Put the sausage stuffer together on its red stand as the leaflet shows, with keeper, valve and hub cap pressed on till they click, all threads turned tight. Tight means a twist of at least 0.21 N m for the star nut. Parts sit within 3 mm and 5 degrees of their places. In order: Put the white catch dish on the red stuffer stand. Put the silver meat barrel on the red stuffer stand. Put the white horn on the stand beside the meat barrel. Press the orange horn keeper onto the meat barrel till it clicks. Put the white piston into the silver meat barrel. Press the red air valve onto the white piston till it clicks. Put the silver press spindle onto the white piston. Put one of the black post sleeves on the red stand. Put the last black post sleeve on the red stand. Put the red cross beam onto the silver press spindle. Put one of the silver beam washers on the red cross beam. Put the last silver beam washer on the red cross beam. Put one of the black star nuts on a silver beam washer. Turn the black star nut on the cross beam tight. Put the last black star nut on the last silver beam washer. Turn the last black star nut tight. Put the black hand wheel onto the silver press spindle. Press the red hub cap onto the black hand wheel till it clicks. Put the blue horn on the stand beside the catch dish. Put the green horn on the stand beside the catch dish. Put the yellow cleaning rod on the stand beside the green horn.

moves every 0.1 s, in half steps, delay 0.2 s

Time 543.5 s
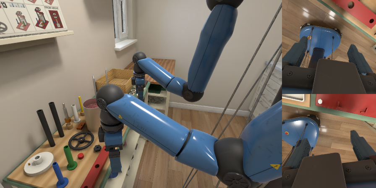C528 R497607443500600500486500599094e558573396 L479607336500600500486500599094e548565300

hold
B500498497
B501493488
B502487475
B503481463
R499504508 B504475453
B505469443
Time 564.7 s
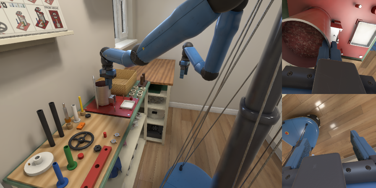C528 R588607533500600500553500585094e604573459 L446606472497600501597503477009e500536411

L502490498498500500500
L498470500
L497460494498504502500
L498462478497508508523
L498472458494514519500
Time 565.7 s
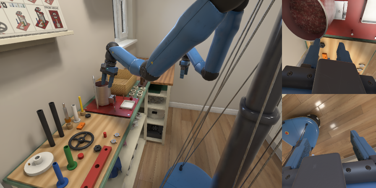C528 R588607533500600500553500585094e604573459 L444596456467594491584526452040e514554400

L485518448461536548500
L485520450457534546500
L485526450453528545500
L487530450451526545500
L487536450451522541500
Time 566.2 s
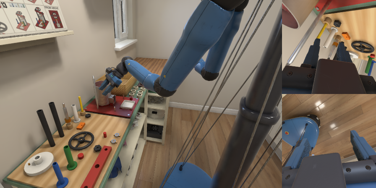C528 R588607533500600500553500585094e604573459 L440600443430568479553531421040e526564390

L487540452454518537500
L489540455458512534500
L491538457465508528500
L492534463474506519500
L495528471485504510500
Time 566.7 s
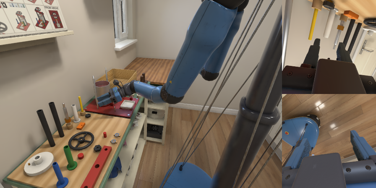C528 R588607533500600500553500585094e604573459 L437610430408528472531508405040e532568383

L498516484493502505500
L499506492
hold
hold
hold
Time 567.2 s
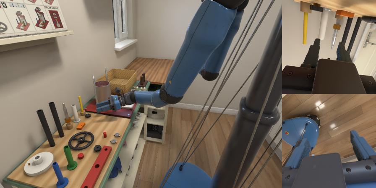C528 R588607533500600500553500585094e604573459 L436616425406518472528501404040e531568383

B503502500
B510507500
B519513500
B526517500
B529519500
B529520500
B526518501
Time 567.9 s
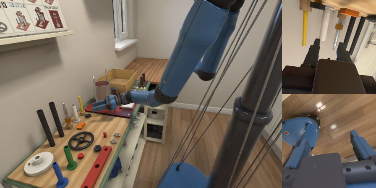C528 R581607533499600500553500585094e595573458 L428615424405517472528501404040e523568382

B521514500
B512508500
hold
hold
hold
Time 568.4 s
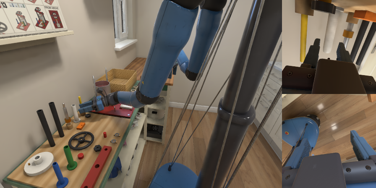C528 R563607532500600500553500585094e580573458 L411616424406518472528501404040e507568382

hold
hold
hold
hold
hold
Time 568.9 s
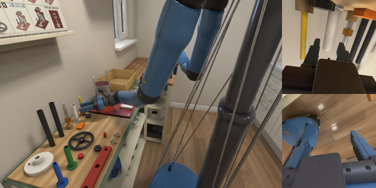C528 R565607532500600500553500585094e581573458 L413615424406518472528501404040e508568382

hold
L506512501
L506524503498498500500
L502518502
L500506502500500500500
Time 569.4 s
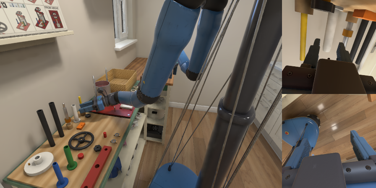C528 R565607532500600500553500585094e580573458 L413617424406518472528501404040e507567382

hold
hold
hold
hold
L484504496
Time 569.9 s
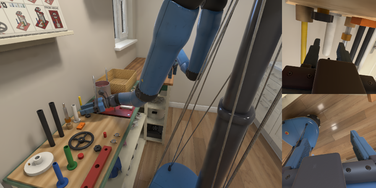C528 R564607532500600500553500585094e580573458 L413619424406517471529500404040e506566385

L471508493
L463508490
L463508488
L467504488
L477504491
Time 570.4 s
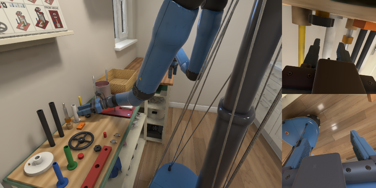C528 R564607532500600500553500585094e580573458 L408620423406517471529500404040e502565387

L488502497
L496500500500500500460
hold
hold
hold
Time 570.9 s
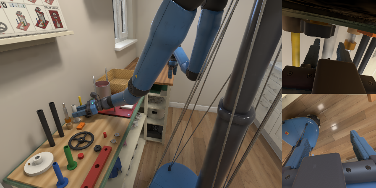C528 R564607532500600500553500585094e580573458 L402621421406517471529500404040e498562389

hold
hold
L500496498
L500478500
L502462500502500500500
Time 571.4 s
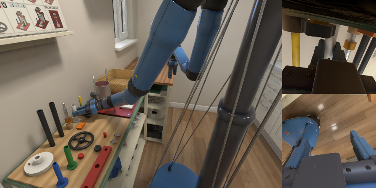C528 R564607532500600500553500585094e580573458 L402621421406517471529500404023e498562389

L510464499510498499500
L516474498520496498500
L526484501533494495500
L536490504543492495500
L543494509551488493500
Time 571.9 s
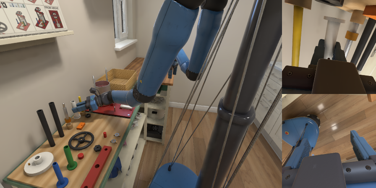C528 R564607532500600500553500585094e580573458 L404614421406521471531508405023e504567382

L547498509557482490500
L547498513562478488500
L545500515562476488500
L545502515560472488500
L544502517558470488500
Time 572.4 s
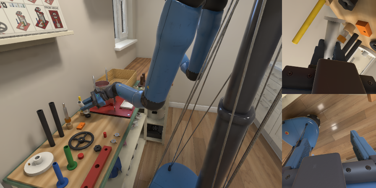C528 R564607532500600500553500585094e580573458 L416613423413542475545548425023e512570374

L542502519556468486500
L542502521556466484500
L542502523554462484500
L542502523550460483500
L542502525548458483500
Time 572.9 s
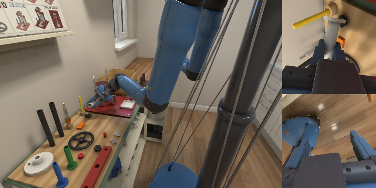C528 R564607532500600500553500585094e580573458 L428613428426565481567570476023e515571372

L541502527546456483500
L543502531544454481500
L545502535542452480500
L546502537540450480500
L548502541539450478500
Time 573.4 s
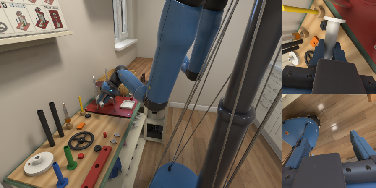C528 R564607532500600500553500585094e580573458 L440614435445582488575555536023e514571374

L551500548535448476500
L554500556531448475500
L557502566527452477500
L557504570522456480500
L549504568518464484500
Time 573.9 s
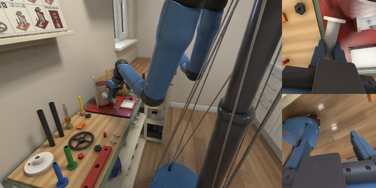C528 R564607532500600500553500585094e580573458 L455615450469595498550518585023e511568383

L538504558511474487500
L525506545509482489500
L515506532507486491500
L506504515505490494500
hold
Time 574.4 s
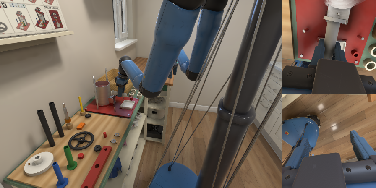C528 R564607532500600500553500585094e580573458 L466616465481598503527502596023e510565390

L500500498
hold
hold
L500504500500502502500
L500510498
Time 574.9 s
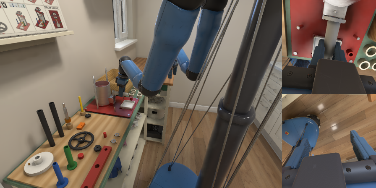C528 R564607532500600500553500585094e580573458 L466616467483599504522500597023e509564392

L502512498500502502500
L500510498
L500508500500502500500
L498510500
L498510500
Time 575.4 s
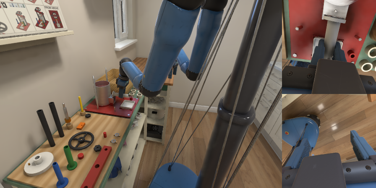C528 R564607532500600500553500585094e580573458 L466619466482598504524500597023e510565391

L498510500
L498510500
L500510500
L500510500
L500512500
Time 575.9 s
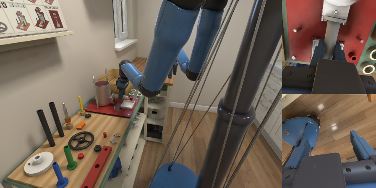C528 R564607532500600500553500585094e580573458 L466622467482598504524500597023e509565391

L500510500
L500510500
L500510500
L500510500
L500510500
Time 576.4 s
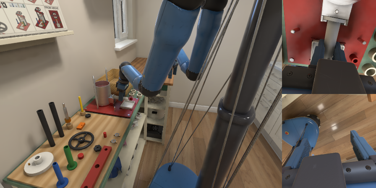C528 R564607532500600500553500585094e580573458 L466625467482598504524500597023e509564391

L500510498
L500510498
L500512500
L502512500
L502510500
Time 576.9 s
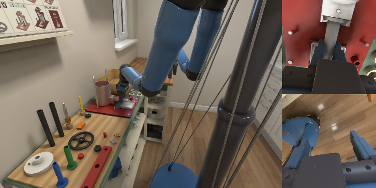C528 R564607532500600500553500585094e580573458 L466628467482598504524500597023e509564391

hold
hold
L500500500500500500511
hold
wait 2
L500498500
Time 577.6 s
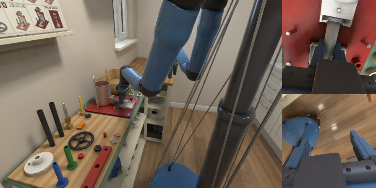C528 R564607532500600500553500585094e580573458 L466630467482598504524500597023e509564392

L504480498
L506458497500500500531
L503452490
L494456479
L476468459500498502500
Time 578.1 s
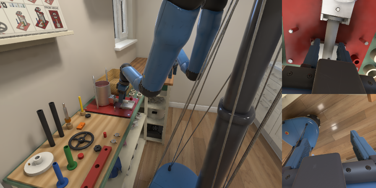C528 R564607532500600500553500585094e580573458 L467626466482598505524500597048e510565391

L456480439500496502500
L436492421500496502500
L423498409500494504500
L418504405500494504500
L416506405502494504500
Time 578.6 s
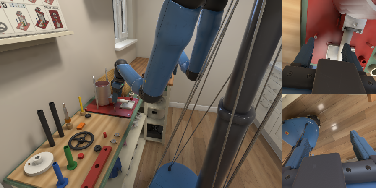C528 R564607532500600500553500585094e580573458 L458618453481598505522500597065e510568382

L415510406501494506500
L417512407499492506500
L419512413499494506500
L424514419500496504500
L435514431500496502500
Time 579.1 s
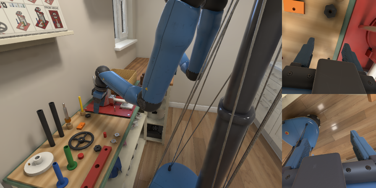C528 R564607532500600500553500585094e580573458 L435620427477597504516500599065e508570372

L446512444
L458510459500498504500
L473510473
L485506486
hold
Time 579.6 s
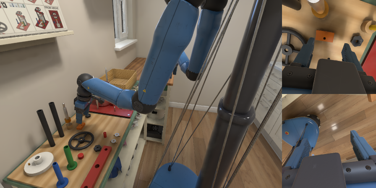C528 R564607532500600500553500585094e580573458 L418624409474597504513500599065e503570368

hold
hold
L498514500500498500500
L496528500
L492536501
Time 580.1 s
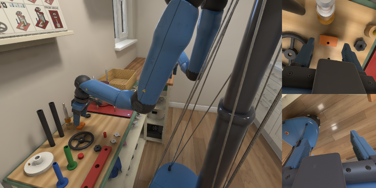C528 R564607532500600500553500585094e580573458 L416625408474596504513500599065e502569368

L490536501
L492530501
L496522500
L498512500
L500504500500500500460
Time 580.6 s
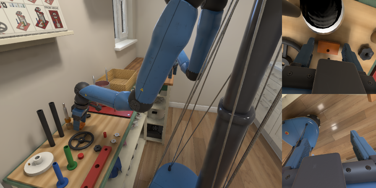C528 R564607532500600500553500585094e580573458 L414634409474596503513500599065e500569369

L500498500500500500460
L500498500500500500460
hold
hold
L500500500500500500460
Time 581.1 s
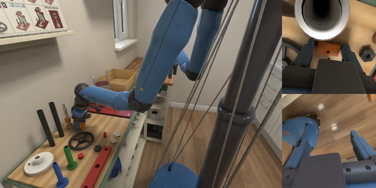C528 R564607532500600500553500585094e580573458 L414635409474596503512500599056e499569369

L500496500500500500490
L504480500500500500490
L512468505500500500490
L535474514
L554486518498504498500
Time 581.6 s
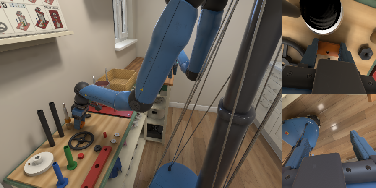C528 R564607532500600500553500585094e580573458 L415632409474596503512500599048e500569369

L550494517492524495500
L535498512487548493500
L523500509485562492500
L519500506485566490500
L519500506485566488500
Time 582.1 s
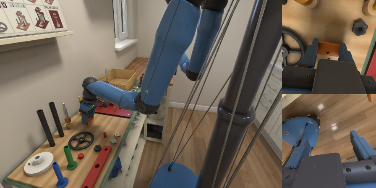C528 R565607532500600500553500585094e580573458 L426629413478598503537506593048e506570368

L519498506485568488500
L517498506487568491500
L517498506491568491500
L520498504491570489500
L518498504493570489500
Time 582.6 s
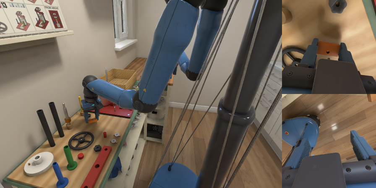C528 R564607532500600500553500585094e580573458 L431629414488599500585510551048e504570370

L515500506495566489500
L516500504495564487500
L514498503497558490500
L510498503499550492500
L506500501499542492500
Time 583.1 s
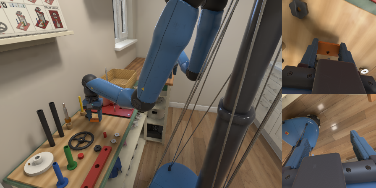C528 R564607532500600500553500585094e580573458 L435629416499600499599501490048e502569371

L504500500499536494500
L504500500500532496500
L504500500500528496500
L502500500501526494500
L502498500501526494500
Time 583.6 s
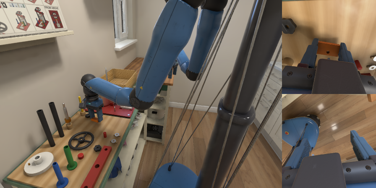C528 R564607532500600500553500585094e580573458 L437629416505600498588495452048e501568372

L502498500501526494500
L502500498500528496500
L502500498502528496500
L502500500503526494500
L502500500503526494500
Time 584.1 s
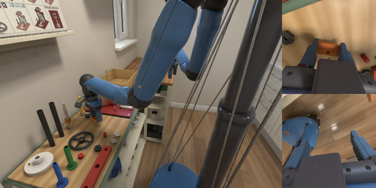C528 R564607532500600500553500585094e580573458 L437629416508600497574492433048e499568373

L502500500503526494500
L502500500503526494500
L502498500502526496500
L502500498502528496500
L500500498503528494500
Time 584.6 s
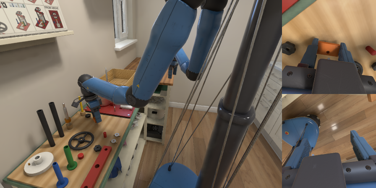C528 R564607532500600500553500585094e580573458 L438629416513599497554490417048e497567374

L500500498503526494500
L500500500503526494500
L500500500503526494500
L500498500505524494500
L502500498502514498500
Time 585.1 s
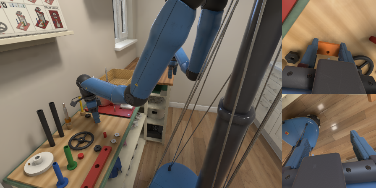C528 R564607532500600500553500585094e580573458 L438629416517598495530490405048e495566375

L502500498500504500500
hold
hold
L498500500502514496500
L498500500505526494500
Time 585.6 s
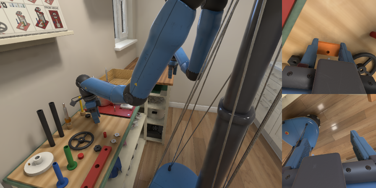C528 R564607532500600500553500585094e580573458 L438629416518598495522491403048e495566375

L500500498507530495500
L500500498507532493500
L498500498507532493500
L498500498505530494500
L498502498505526494500
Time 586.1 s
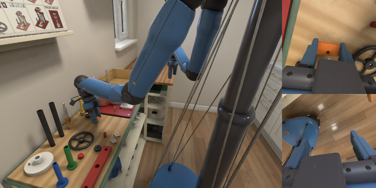C528 R564607532500600500553500585094e580573458 L438630416522597495496496400048e493565376

L498500498505522494500
L498500498504512496500
hold
L502500500500500500500
hold
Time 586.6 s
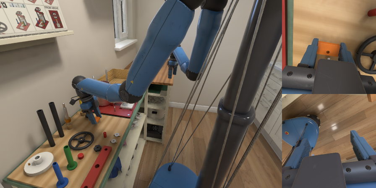C528 R564607532500600500553500585094e580573458 L437630415525597494478500403048e490564377

hold
hold
L498502500
L498506500
L498510500500502500500
L500510498
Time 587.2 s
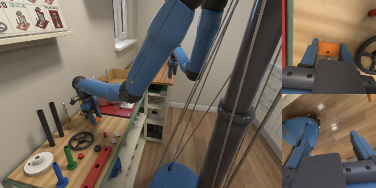C528 R564607532500600500553500585094e580573458 L437630415525597494478500403048e490564377

L500510500
L500512500
L500510500
L500510500
L500510500
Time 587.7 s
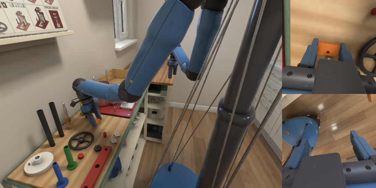C528 R564607532500600500553500585094e580573458 L437634415525597494477500403048e490563377

hold
hold
L500500500500500500511
hold
hold
hold
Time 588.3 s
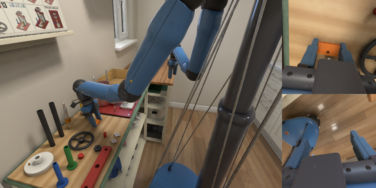C528 R564607532500600500553500585094e580573458 L437635415525597494477500403048e489563378

L500494500
L496478500
L496464500500500502504
L508464497500500504500
L521474496503500510500
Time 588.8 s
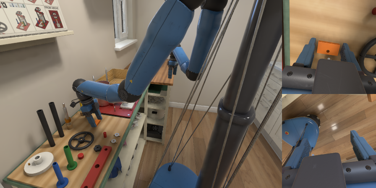C528 R564607532500600500553500585094e580573458 L437633415525597494477500403059e489563378

L514484498507500527500
L506490499510500541500
L500494498511500549500
L498494500511500549500
L498492500510500541500
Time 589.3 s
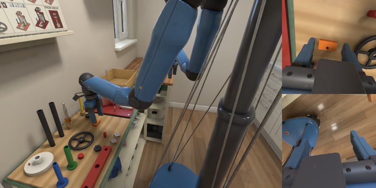C528 R564607532500600500553500585094e580573458 L439626415501600499477500403063e507571368

L498492500509500533500
L498496502507500527500
L500496500504500519500
hold
hold
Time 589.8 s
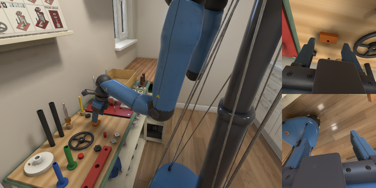C528 R564607532500600500553500585094e580573458 L439625415469595507477500403063e520573360

hold
L496514502
L492528503502502500500
L488534503
L488534503
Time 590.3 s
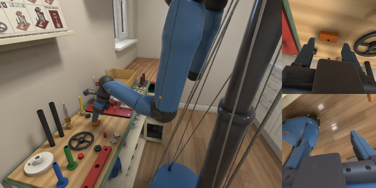C528 R564607532500600500553500585094e580573458 L439626415467594508477500403063e520573360

L490530503
L492522501
L496512500
L500502500500500500460
L500500500500500500460
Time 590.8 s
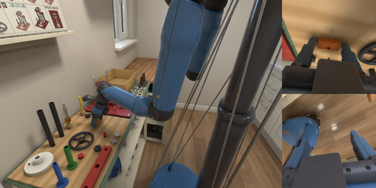C528 R564607532500600500553500585094e580573458 L436634415467594509476500403063e518573361

L500500500500500500460
hold
hold
L500498500500500500460
L500496500500500500490
L502480502500500500490
